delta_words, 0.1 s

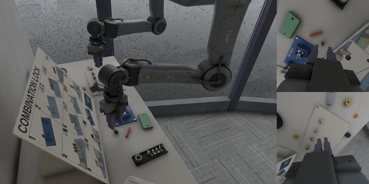R -212 505 931, 0 100 0, 50 0 87, 11. L -80 532 512, 0 100 0, -67 0 -74, 32. Base. Camera 595, 1 60 80, 100 -2 0

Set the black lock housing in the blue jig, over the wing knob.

R right 0 L right 19 up 9 near 15 cw 16 open 23 B500500500
